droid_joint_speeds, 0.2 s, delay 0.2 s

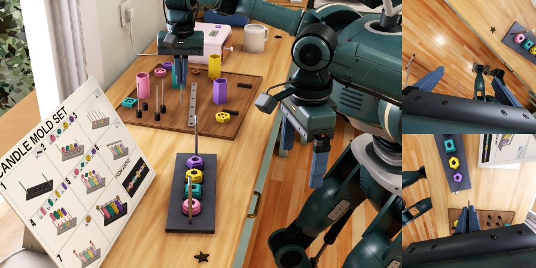R joints 106 33 -85 87 -77 104 -19, 488 -150 232, 0 0 -100, 97 -25 0, 3. L joints 149 63 -124 104 -61 104 -143, 381 336 284, 0 0 -100, 0 -100 0, 110. Torso joints 368. Base. Camera 733 1017 786, -21 -83 -51, -97 24 0

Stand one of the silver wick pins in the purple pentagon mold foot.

[-0.21, -0.16, -0.08, 0.17, -0.14, -0.27, 0.34, 1.00, 0.00, 0.00, 0.00, 0.00, 0.00, 0.00, 0.00, 0.00, 0.000, 0.000, 0.000, 0.00]
